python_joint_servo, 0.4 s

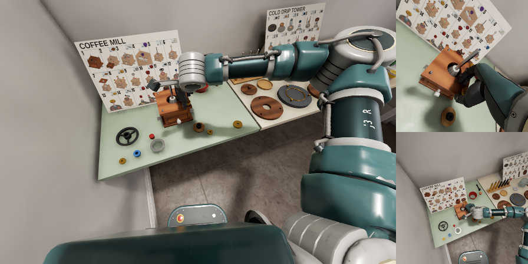R joints 102 30 -102 113 62 -68 76, 525 29 120, -1 0 -100, 96 26 -1, 30, tips 14 23 125, 23 69 125, 7 68 125, -10 41 66, -22 39 59. Torso joints 565. Base. Camera 124 -6 513, 54 -4 -84, -7 -100 0
arm.servo_j([1.789, 0.532, -1.784, 1.975, 1.075, -1.186, 1.322])
arm.gripper.move(0.030)
arm.move_thumb(0.014, 0.023, 0.125)
arm.move_index(0.023, 0.069, 0.125)
arm.move_middle(0.007, 0.068, 0.125)
arm.move_ring(-0.010, 0.041, 0.066)
arm.move_little(-0.022, 0.039, 0.059)
torso.move(0.565)
base.move(0.000, 0.000, 0.000)

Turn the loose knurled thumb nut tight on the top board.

arm.servo_j([1.784, 0.619, -1.792, 1.967, 1.084, -1.143, 1.236])
arm.gripper.move(0.028)
arm.move_thumb(0.015, 0.025, 0.125)
arm.move_middle(0.006, 0.068, 0.125)
arm.move_ring(-0.010, 0.041, 0.065)
torso.move(0.567)
base.move(0.000, 0.000, -0.001)
